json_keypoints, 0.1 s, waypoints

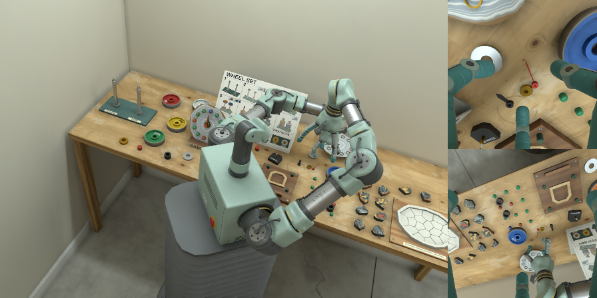R 379 61 397, 0 0 -100, 0 100 0, 142, tips 0 -82 147, 71 41 147, -71 41 147. L 603 284 75, -1 0 -100, 57 -82 0, 69, tips 0 43 145, 36 -21 145, -37 -21 145. Base. Camera -412 -822 1409, 30 65 -70, 94 -33 10
{"right": {"points": [378.8, 61.0, 517.0, 378.6, -20.3, 397.2, 378.6, 141.8, 396.8], "thumb": [0.0, -81.8, 146.7], "index": [70.7, 40.8, 146.7], "middle": [-70.7, 40.8, 146.7]}, "left": {"points": [603.2, 284.6, 195.2, 628.1, 247.5, 75.2, 577.1, 320.7, 75.2], "thumb": [0.0, 42.8, 145.2], "index": [36.5, -21.1, 145.1], "middle": [-37.3, -21.2, 145.1]}, "base": [0.0, 0.0, 0.000]}

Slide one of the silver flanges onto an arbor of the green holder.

{"right": {"points": [379.1, 60.7, 517.3, 378.9, -20.6, 397.4, 378.9, 141.5, 397.1]}, "left": {"points": [608.3, 320.9, 164.6, 637.0, 286.5, 44.6, 580.0, 355.6, 44.7], "thumb": [0.0, 42.8, 145.1], "index": [36.7, -21.3, 145.1], "middle": [-37.7, -21.3, 145.1]}, "base": [0.2, -0.2, -0.001]}
